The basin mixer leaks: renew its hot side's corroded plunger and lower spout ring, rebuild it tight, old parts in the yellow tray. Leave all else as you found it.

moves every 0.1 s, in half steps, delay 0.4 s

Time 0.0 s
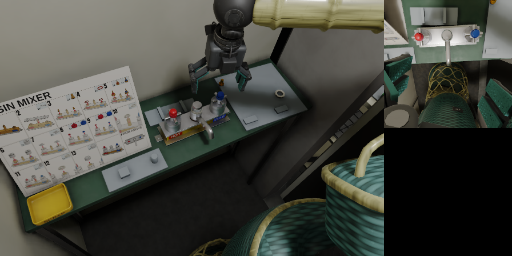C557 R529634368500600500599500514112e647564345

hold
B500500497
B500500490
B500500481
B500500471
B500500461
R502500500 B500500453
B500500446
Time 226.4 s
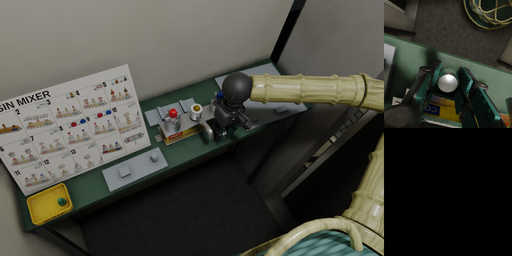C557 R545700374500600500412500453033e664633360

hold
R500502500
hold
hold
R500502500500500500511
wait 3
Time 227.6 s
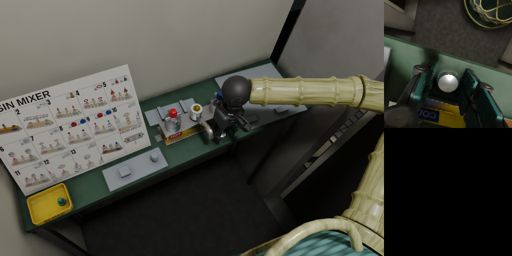C557 R545702373500600500412500452044e664633360

R499436502
R497414501
R493400502e494464487
R490396503e486464491
R485396507e479460494
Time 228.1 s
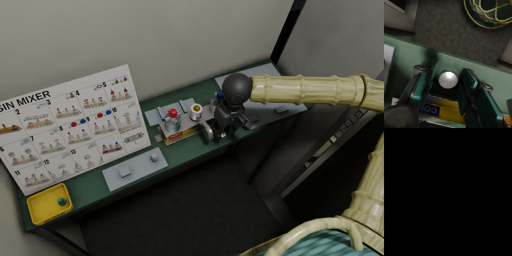C557 R545696374500600500412500452044e665631359

R475406510500500500505
R465436514
R459466518
R446504524
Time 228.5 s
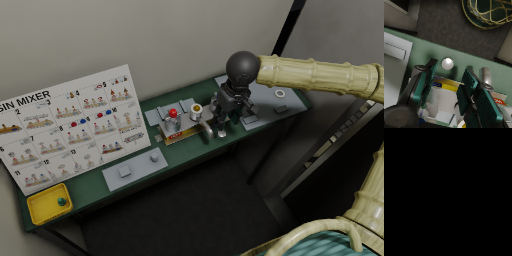C557 R544674374500600500412500452044e662622357

R435530529
R430548531e437510536
R436552527e441518535
R461548517
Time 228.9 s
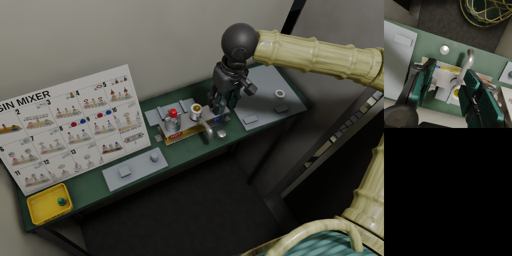C557 R537662377500600500412500452049e655616358

R485536507
R498518499
hold
hold
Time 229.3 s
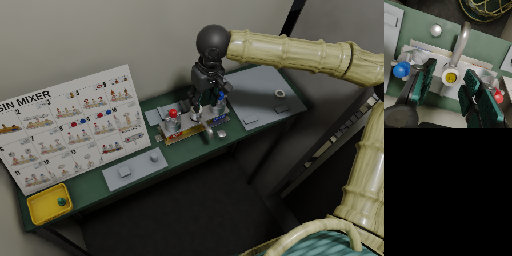C557 R522672384501600500412500452049e640618366

hold
R500516500
R500530500
R500536500
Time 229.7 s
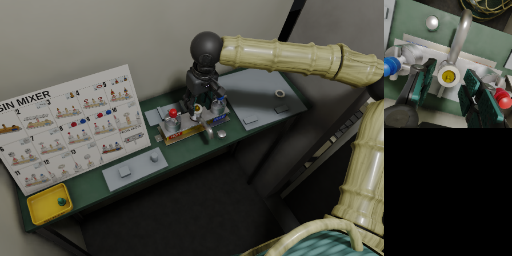C557 R521675384500600500412500452049e640619366

R498532499
R498518499
hold
hold
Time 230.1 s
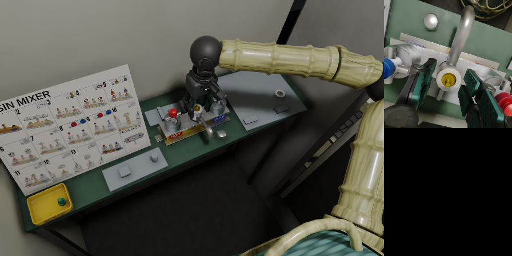C557 R521680384500600500412500452049e640620367

R501500498500500500477
hold
hold
hold
hold
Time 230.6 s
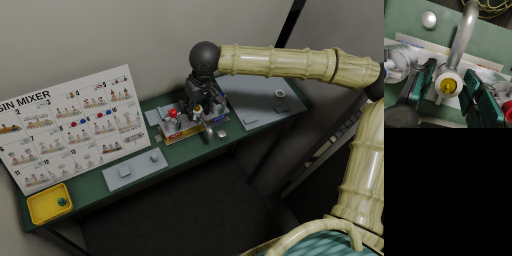C557 R521683384500600500412500452049e640622368

hold
hold
hold
R500482500e500502500
